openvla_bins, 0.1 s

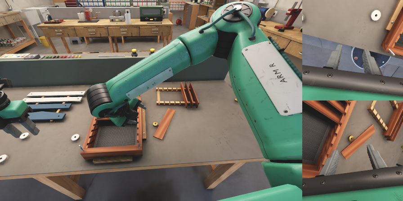R -53 58 524, 38 27 88, 56 -83 2, 62. L -422 107 422, 1 74 67, 98 -12 12, 45. Base. Head -10 42. Camera 543, 0 -74 -67

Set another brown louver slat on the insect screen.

133 126 131 126 152 158 143 128 128 128 128 128 128 104 128 128 128 128 128
